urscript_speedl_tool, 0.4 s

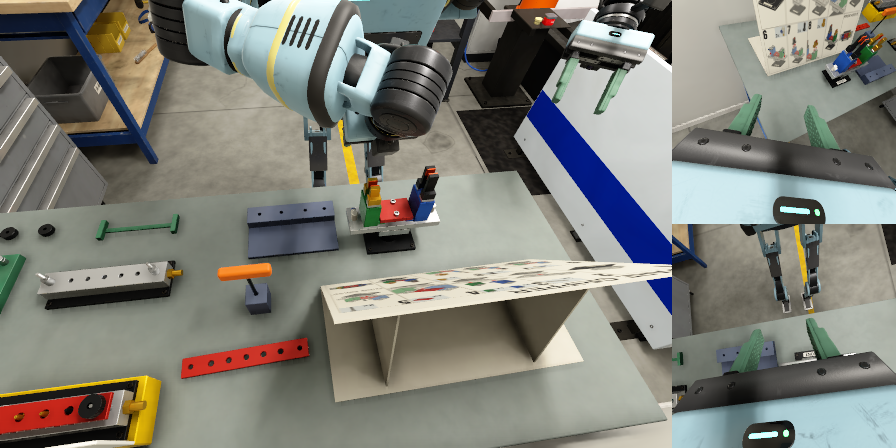R 62 369 435, -11 80 59, 99 1 16, 60. L 444 340 508, -35 63 -69, -89 1 46, 60. Base. Camera 566, 2 82 57, 100 -2 0

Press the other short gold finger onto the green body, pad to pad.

speedl(in_tool([0.017, 0.003, 0.007, 0.00, 0.07, -0.01]), a=5) # right
rq_move(116) # right
speedl(in_tool([0.000, 0.000, 0.000, 0.00, 0.00, 0.00]), a=5) # left
rq_move(115) # left
set_base([0.000, 0.000, 0.000])
